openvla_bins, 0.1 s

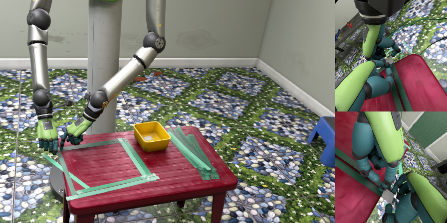R -470 163 1552, -12 87 48, 44 48 -76, 16, tips 17 24 107, 17 68 107, 6 43 74, -10 40 66, -21 39 60. L -373 139 1574, -2 86 51, 87 -23 43, 0, tips 33 -78 94, 29 -110 122, 5 -41 64, -10 -38 59, -22 -37 55. Camera 1397, 11 -88 -47

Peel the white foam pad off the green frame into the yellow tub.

128 128 128 128 128 128 48 128 128 128 128 128 128 128 128 128 128 128 128 128 128 128 128 128 128 128 128 128 0 128 128 128 128 128 127 128 128 128 128 128 128 128 128 128
